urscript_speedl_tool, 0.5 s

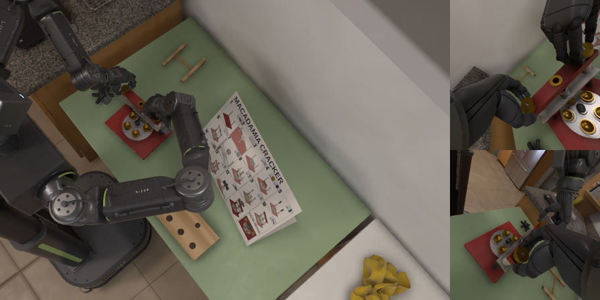R -163 1386 590, 1 100 -1, -87 2 50, 32, tips 13 16 104, 20 62 106, 5 61 105, -8 34 55, -18 33 50. L -271 1386 687, -1 100 -2, -76 -2 -65, 31, tips 12 -18 104, 20 -61 105, 5 -62 105, -8 -34 54, -18 -33 50. Base. Camera 1550, 4 94 33, 100 -4 0

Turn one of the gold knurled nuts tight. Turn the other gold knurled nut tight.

speedl(in_tool([0.000, 0.001, -0.001, -0.01, -0.01, -0.98]), a=5) # right
rq_move(152) # right
set_thumb([0.000, 0.000, 0.000]) # right
set_index([0.000, 0.000, 0.000]) # right
set_middle([0.000, 0.000, 0.000]) # right
set_ring([0.000, 0.000, 0.000]) # right
set_little([0.000, 0.000, 0.000]) # right
speedl(in_tool([0.001, 0.000, 0.000, 0.02, 0.00, -0.99]), a=5) # left
rq_move(156) # left
set_thumb([0.000, 0.000, 0.000]) # left
set_index([0.000, 0.000, 0.000]) # left
set_middle([0.000, 0.000, 0.000]) # left
set_ring([0.000, 0.000, 0.000]) # left
set_little([0.000, 0.000, 0.000]) # left
set_base([0.000, 0.000, 0.000])
